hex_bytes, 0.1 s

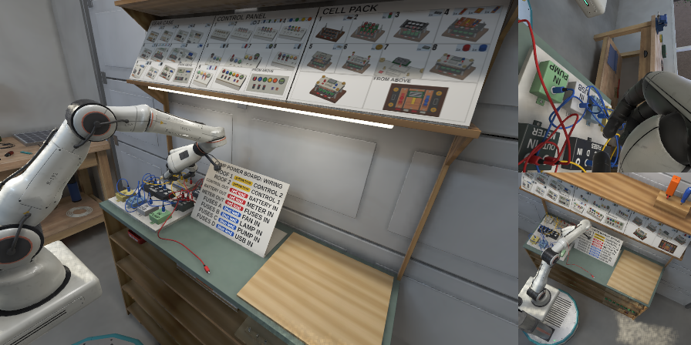R -334 483 973, -25 80 54, -88 4 -48, 10, tips 24 45 155, 25 89 156, 9 62 105, -14 57 94, -31 55 85. Base. Camera 662, 3 40 91, 100 -6 0

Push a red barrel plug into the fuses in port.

8477D57C786070892FEE7800800800800800800800800800800800800800800800800800800
